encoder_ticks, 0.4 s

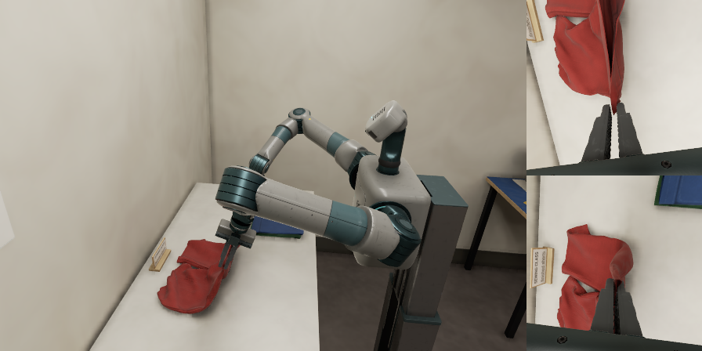R joints 110 55 -124 125 -109 63 -16, 572 -301 1036, 32 0 -95, -95 0 -32, 3. L joints 115 14 -127 117 -103 55 15, 573 43 1037, 32 0 -95, -95 0 -32, 10. Torso joints 809. Base. Camera 347 1053 1869, 8 -90 -42, -99 -10 3
3305,2673,637,3466,805,2767,1867,3,3353,2206,598,3382,881,2679,2222,10,809,0,0,2048

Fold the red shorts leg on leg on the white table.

3208,2695,638,3550,703,2789,1960,1,3272,2208,592,3468,772,2717,2348,6,808,0,0,2048
